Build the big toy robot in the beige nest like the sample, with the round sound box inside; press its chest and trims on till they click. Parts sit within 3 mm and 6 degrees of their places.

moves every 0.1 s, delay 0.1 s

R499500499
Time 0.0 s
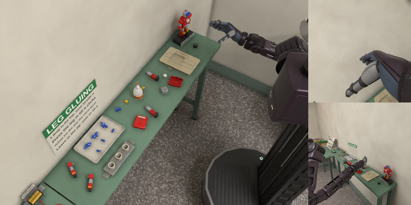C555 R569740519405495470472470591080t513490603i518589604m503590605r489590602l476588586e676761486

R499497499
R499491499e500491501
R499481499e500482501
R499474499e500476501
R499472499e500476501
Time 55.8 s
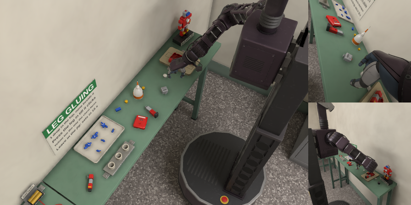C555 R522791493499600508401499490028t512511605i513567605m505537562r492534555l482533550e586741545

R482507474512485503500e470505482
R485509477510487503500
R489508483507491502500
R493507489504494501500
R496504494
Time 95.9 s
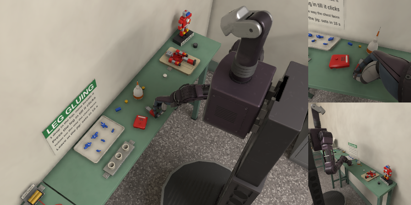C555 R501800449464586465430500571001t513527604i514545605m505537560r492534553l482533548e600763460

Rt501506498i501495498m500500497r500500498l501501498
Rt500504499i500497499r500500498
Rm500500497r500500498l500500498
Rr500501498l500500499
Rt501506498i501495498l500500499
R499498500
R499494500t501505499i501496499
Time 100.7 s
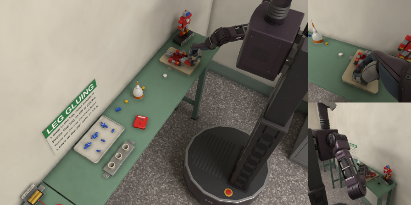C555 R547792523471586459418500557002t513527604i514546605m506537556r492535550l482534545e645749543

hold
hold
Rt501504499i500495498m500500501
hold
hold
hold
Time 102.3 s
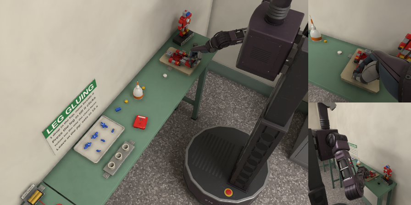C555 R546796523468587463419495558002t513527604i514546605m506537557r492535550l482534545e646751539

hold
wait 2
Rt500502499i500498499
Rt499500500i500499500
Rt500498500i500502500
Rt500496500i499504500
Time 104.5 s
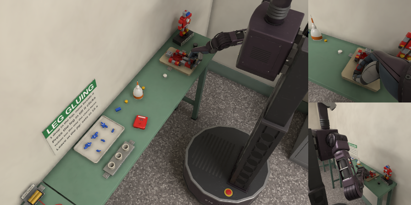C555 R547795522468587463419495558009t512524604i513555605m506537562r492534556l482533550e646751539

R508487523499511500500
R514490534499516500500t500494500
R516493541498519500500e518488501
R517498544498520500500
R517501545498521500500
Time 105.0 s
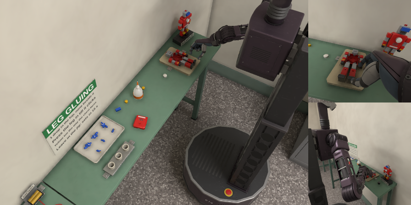C555 R552791537461586469434497575025t512514604i513565605m506537562r492534556l482533550e653746539

R517504545499521500500
R517506544499521500500
R515508539499518500500
R513510533499516500500
R509510524499511500500
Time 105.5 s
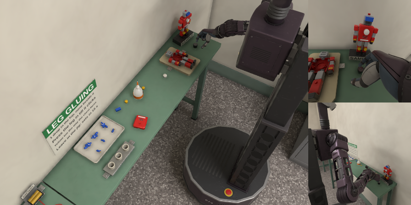C555 R560793558452585481461499592025t512513604i513565605m506537562r492534556l482533550e657747535

R505509515500507500500
R502506506e499501500
R500503502500502500500
hold
hold
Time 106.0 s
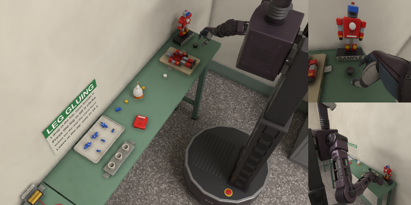C555 R563796564450585484470500595025t512513604i513565605m506537562r492534556l482533550e657747534

hold
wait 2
R495500499
R490501500
R483505500
R479508501501499500500
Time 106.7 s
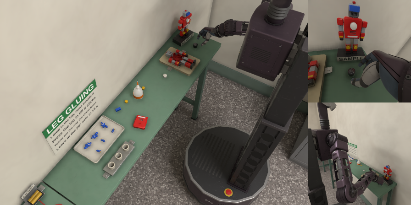C555 R559797564450585484470500595025t512513604i513565605m506537562r492534556l482533550e654749534

R484512501
R491513500t501501500
R498511499t500506500i500495500r500500499l500500499
R500507500t500502500i500498500l500499500
R500504500t500505500i500496500
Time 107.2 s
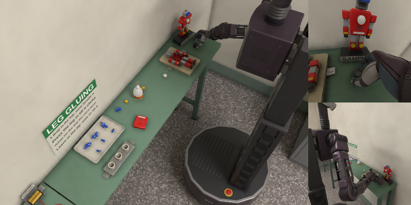C555 R555802565450585485469499595020t513517605i513562605m506537562r492534555l482533550e649753533

Rt500499500i500501500
hold
Rt500504500i500496500l500501500
Ri500496500
Rt500505500i500496500
Rt500505500i500496500r500500501
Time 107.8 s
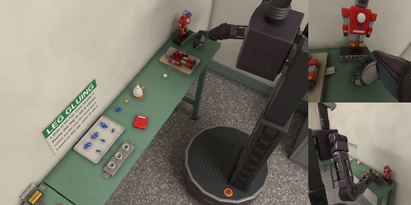C555 R555803565450585485469499595015t513521605i513559605m506537562r492534555l482533550e649753533

Rt500504500i500496500
Rt500504500i500496500
Rt500503499i500497499
Rt501507498i501493498m500500499r500500498l500500498
Rt501512496i502489496m500500497l501500498
Rr500500497
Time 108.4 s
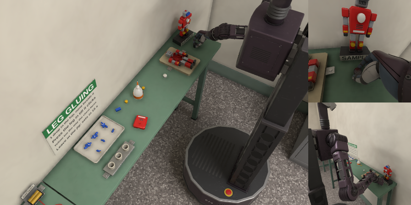C555 R555803565450585484469499595010t513524604i513557605m506537561r492534555l482533549e649753533

Ri501489497m500500497l501500498
Rm500500497r500500498
Rr500500498l500500498
Rm500500497r500500498l500500498
hold
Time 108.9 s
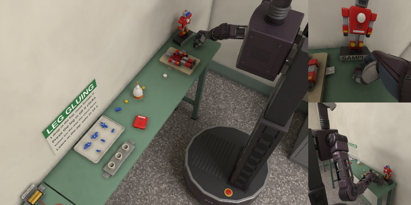C555 R555803565450585485469499595009t513525604i513556605m506537556r492534551l482533546e649753533

Rm500500498r500500498l500500498
R499497499m500500498r500500498
R499493499
R499484499m500501498r500501498l500501499
R497474497
R491470492e498494510
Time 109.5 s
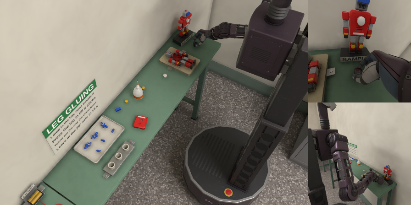C555 R555799565450585485469499595010t513525604i513556605m506538553r492534548l482534544e650752534

R483474483
R473483474t500511497r499501499l500501499
R465491466
R461497462
R460500461e460524478
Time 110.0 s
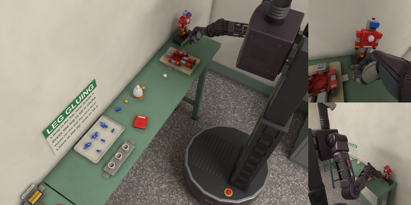C555 R544790554450585485469499595010t512525604i513556605m506538552r491535547l482535543e639759530

R464504465e463519479
R469509469e469515480
R477512477e477511483
R486511486e486506489
R493507493e493503494
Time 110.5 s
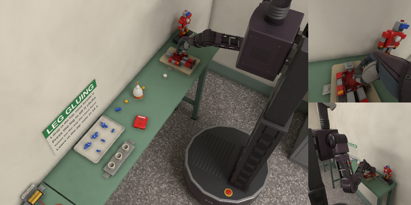C555 R529793539450585485469499595010t512525604i513556605m506538552r491535547l482535543e626766522

R497503496e497501497
Re499500500
R500500499
hold
hold
hold
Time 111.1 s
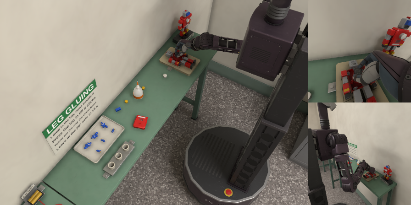C555 R528794538450585484469499595010t512525604i513556605m506538552r491535547l482535543e626766521

R500500500500501499500
hold
R499500499
hold
hold
R500502500
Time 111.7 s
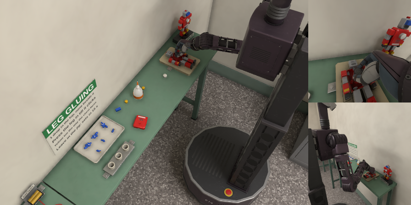C555 R528794538451586485470500595010t512525604i513556605m506538552r491535547l482535543e625766521

R500505500
R500506500
R500506499
R499506499
R500507499
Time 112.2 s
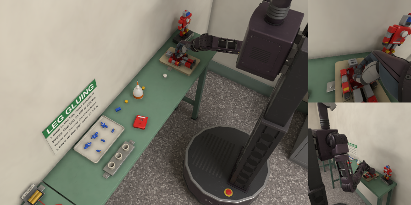C555 R528797538451586485470500595010t512525604i513556605m506538552r491535547l482535543e625766520

R500506499
R500506499
R499504499
hold
hold
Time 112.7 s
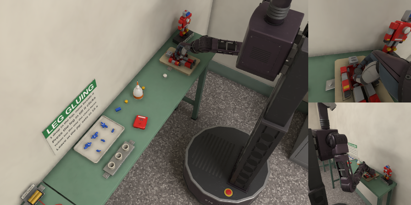C555 R528799538451586485470500595010t512525604i513556605m506538552r491535547l482535543e625767519

hold
Rt501506499i501493499
Rt500501500i500499500
Rt500498500i500502500
Rt500497500i500504500
hold
Rt500497500
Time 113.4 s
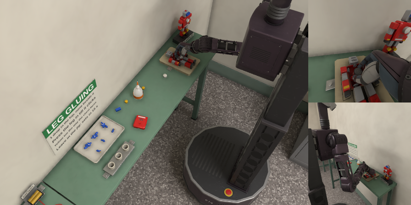C555 R528799538451586485470500595014t512522604i512560605m506538552r491535547l482535543e625767519

Rt500497500i500499500m500499504r500498502l500499501
Ri500499500m500499505r500499505l500498504
Rt501498500i500501500m499500506l500499503
Ri500501500m499500505r500500503l501499505
Rm500500505r500500502
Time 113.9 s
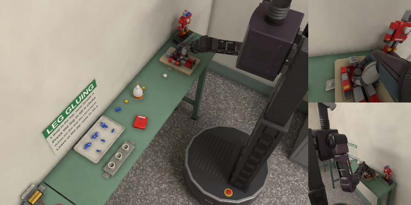C555 R528799538451586485470500595018t512518604i513561605m505537558r491534551l481534546e625767519

Rm500499503l501499503
Rm500500502r500500502
Rl500500501
R500496500r500500502
R500491499t500494500i500505500
R501485497500497500500t500482500i500517500
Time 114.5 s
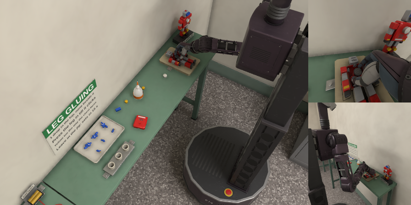C555 R528798538451586485470500595018t513518604i513561605m505537562r492534555l482533550e626767520

R503482494500493500500t500481500i500519500
R506484491500488500500i500513500
R509489488500484500500
R510492486500481500500i500501500
R511494485500480501500e518483528
